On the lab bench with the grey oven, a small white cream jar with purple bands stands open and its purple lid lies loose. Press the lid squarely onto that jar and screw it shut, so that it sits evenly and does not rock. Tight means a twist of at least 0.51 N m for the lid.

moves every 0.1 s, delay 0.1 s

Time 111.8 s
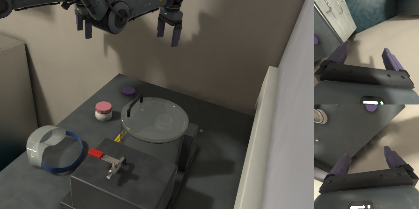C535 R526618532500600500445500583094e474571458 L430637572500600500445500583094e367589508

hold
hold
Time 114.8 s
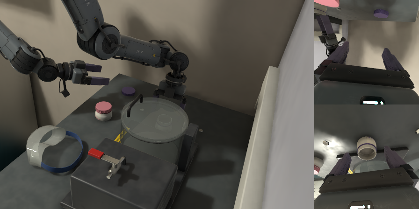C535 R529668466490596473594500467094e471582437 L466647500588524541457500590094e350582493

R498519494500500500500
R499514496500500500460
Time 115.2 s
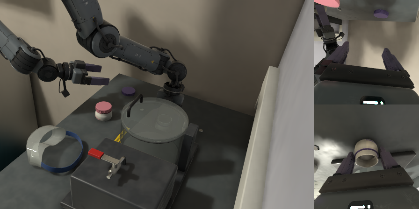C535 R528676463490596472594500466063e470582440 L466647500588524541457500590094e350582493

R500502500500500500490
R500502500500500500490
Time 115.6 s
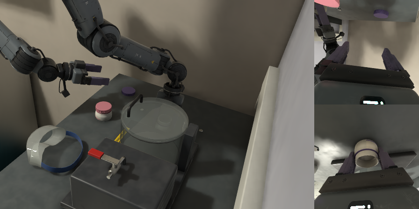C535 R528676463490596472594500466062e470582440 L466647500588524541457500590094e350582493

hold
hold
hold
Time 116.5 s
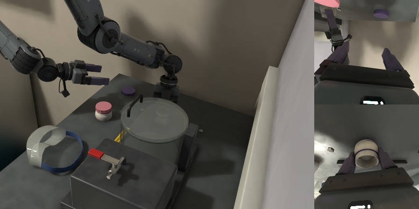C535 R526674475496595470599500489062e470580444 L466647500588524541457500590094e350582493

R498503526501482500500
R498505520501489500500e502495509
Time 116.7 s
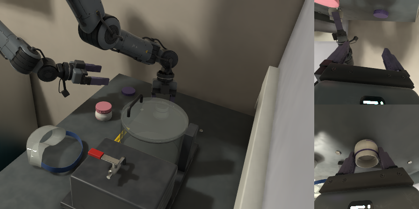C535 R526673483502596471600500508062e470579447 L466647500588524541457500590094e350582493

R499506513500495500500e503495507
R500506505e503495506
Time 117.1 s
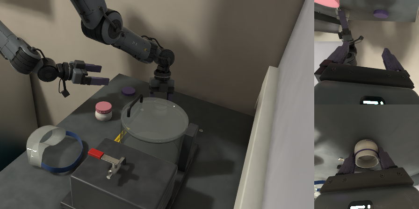C535 R525676488505596471598500518062e471577451 L466647500588524541457500590094e350582493

hold
hold
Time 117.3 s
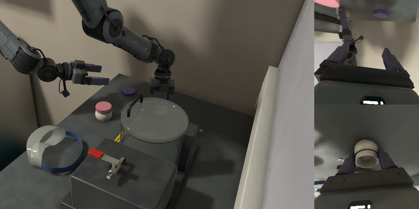C535 R525676489505596471598500518062e471576451 L466647500588524541457500590094e350582493

R499502499500500500532
hold
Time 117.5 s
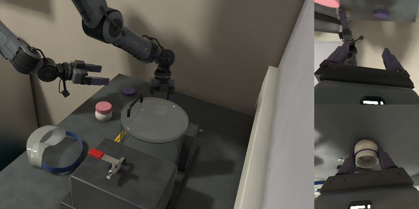C535 R525676489505596471598500518062e471577451 L466647500588524541457500590094e350582493

hold
hold
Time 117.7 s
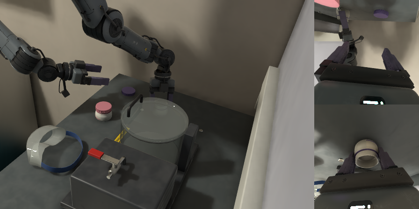C535 R525676489505596471598500518062e471576451 L466647500588524541457500590094e350582493

hold
hold
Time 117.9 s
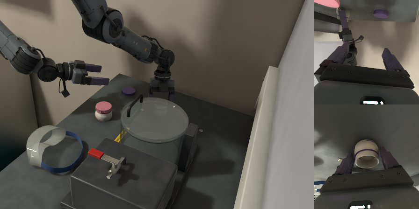C535 R525676489505596471598500518081e471577451 L466647500588524541457500590094e350582493

hold
hold
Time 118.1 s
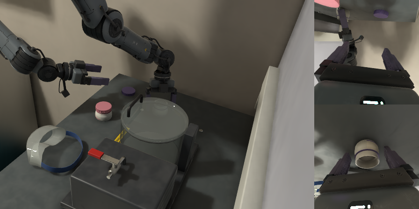C535 R525677489505596471598500518094e471577451 L466647500588524541457500590094e350582493

R499497501
R499491503
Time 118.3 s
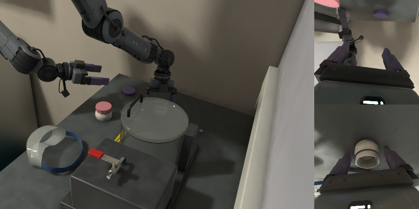C535 R525676489505596471598500518094e471577451 L466647500588524541457500590094e350582493

R499485505500496501500
R498481507500490503500
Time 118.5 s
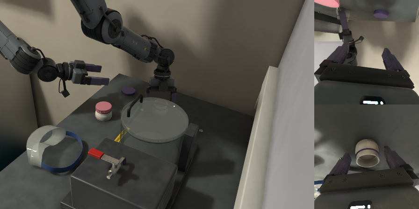C535 R525675489505596471598500518094e471577451 L466647500588524541457500590094e350582493

R496479509499479506500
R493477511499466510500
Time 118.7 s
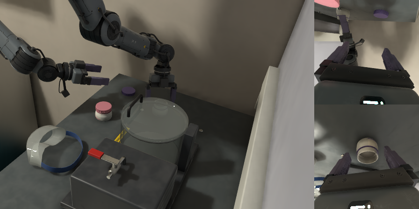C535 R524670491505596472597502525094e470578449 L466647500588524541457500590094e350582493

R490475514500458513500
R487476516501455513500
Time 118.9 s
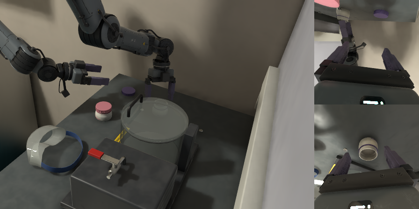C535 R522664494505596472583511555094e470581443 L466647500588524541457500590094e350582493

R484479518502454513500
R481483520502454512500
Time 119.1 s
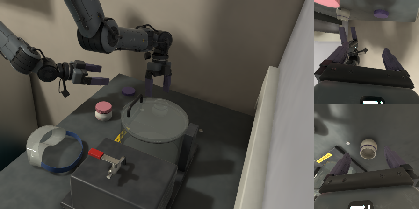C535 R520660497505596474564516575094e470582441 L466647500588524541457500590094e350582493

R480487521503455511500
R478490522503455511500
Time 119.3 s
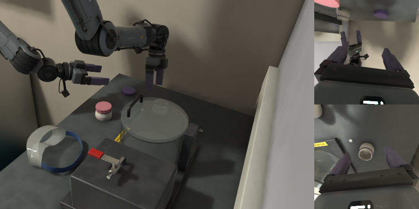C535 R516656501505597477532520592094e468583439 L466647500588524541457500590094e350582493

R476494521503454510500
R475499521503454509500
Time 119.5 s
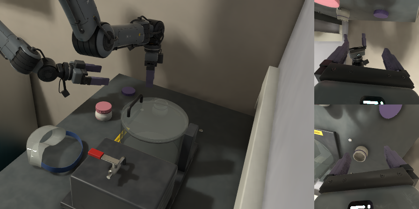C535 R511654506504598481497519598094e466583438 L466647500588524541457500590094e350582493

R475503520503454508500
R475507520503454508500
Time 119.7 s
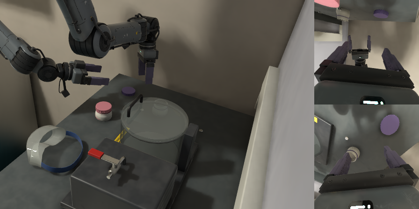C535 R505653510504599484462516591094e464584439 L466647500588524541457500590094e350582493

R476510520503454507500
R478514518503453506500
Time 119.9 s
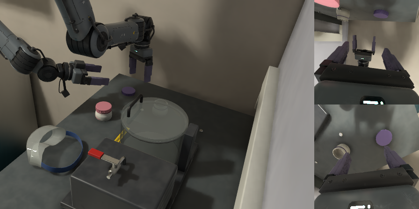C535 R499655514503599487431511572094e462584440 L466647500588524541457500590094e350582493

R481516515504453505500
R485517512504454505500
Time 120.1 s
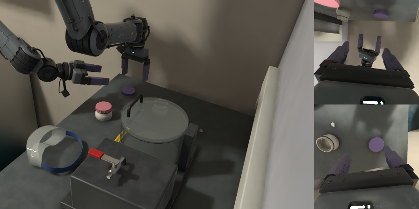C535 R494658518502599490410506543094e462583441 L466647500588524541457500590094e350582493

R489517509504454504500
R492517507505453503500e517494503
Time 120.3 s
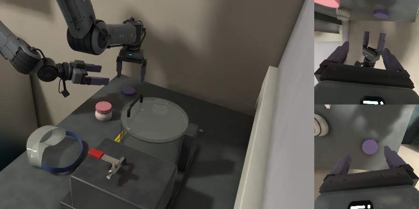C535 R491661521501600493400502509094e463583442 L466647500588524541457500590094e350582493

R495516503504460502500
R498513501502473501500
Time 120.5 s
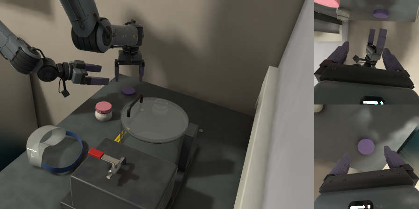C535 R489665523501600497404500473094e466582443 L466647500588524541457500590094e350582493

R499509501501486501500
hold
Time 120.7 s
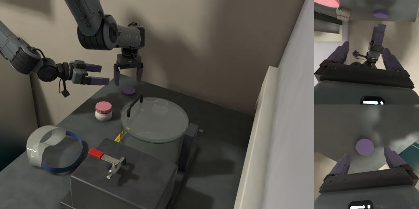C535 R488668523501600499412500452094e470580444 L466647500588524541457500590094e350582493

hold
hold
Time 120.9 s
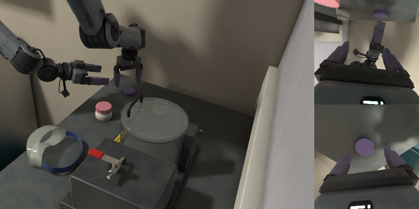C535 R488669523500600500414500448094e470580445 L466647500588524541457500590094e350582493

hold
R502509500
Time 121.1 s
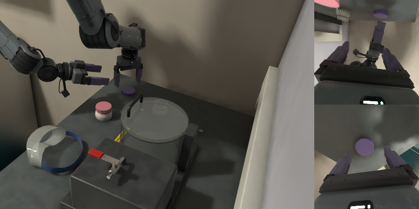C535 R488669523500600500414500448094e470580445 L466647500588524541457500590094e350582493

R504517500500500500488
R504518500
